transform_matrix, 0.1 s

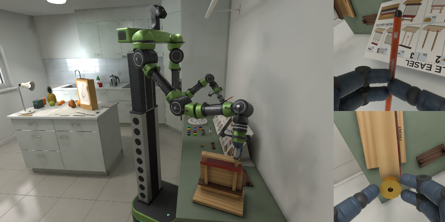R 684 -373 1125, -3 22 -97, -6 97 23, 26, tips 0 -21 144, 12 22 146, -12 22 145. L 468 300 1194, 58 -43 -69, 10 88 -47, 0, tips 0 7 128, 12 -7 130, -12 -7 130. Base. Camera 773 -1192 1618, -47 83 -32, 88 48 -3
right matrix: -0.998 -0.056 -0.025 0.684 -0.060 0.973 0.225 -0.373 0.012 0.226 -0.974 1.125; gripper: 0.026; thumb: 0.000 -0.021 0.144; index: 0.012 0.022 0.146; middle: -0.012 0.022 0.145
left matrix: -0.809 0.099 0.579 0.468 -0.203 0.878 -0.434 0.300 -0.551 -0.468 -0.691 1.194; gripper: 0.000; thumb: 0.000 0.007 0.128; index: 0.012 -0.007 0.130; middle: -0.012 -0.007 0.130
base: 0.000 0.000 0.000

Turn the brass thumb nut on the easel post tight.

right matrix: -0.941 -0.337 -0.025 0.684 -0.334 0.916 0.222 -0.374 -0.052 0.217 -0.975 1.126; gripper: 0.014; thumb: 0.000 -0.018 0.143; index: 0.012 0.019 0.145; middle: -0.012 0.019 0.145
left matrix: -0.809 0.099 0.579 0.468 -0.203 0.878 -0.434 0.300 -0.551 -0.469 -0.690 1.193; thumb: 0.000 -0.001 0.125; index: 0.012 0.011 0.112; middle: -0.012 0.011 0.112
